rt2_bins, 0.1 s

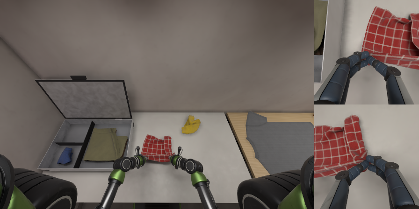R 330 -124 111, 40 0 -92, -15 -99 -7, 0, tips 0 -2 145, 12 7 147, -12 9 144. L 329 115 110, 40 0 -92, 0 -100 0, 0, tips 0 8 145, 12 -3 146, -12 -3 146. Base. Head 0 52. Camera 105 0 1012, 62 0 -79, 0 -100 0

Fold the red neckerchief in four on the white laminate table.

0 119 129 122 128 135 128 255 128 128 128 128 128 128 128 128 128 118 128 121 128 133 128 255 128 128 128 128 128 128 128 128 128 128 128 128 128 128
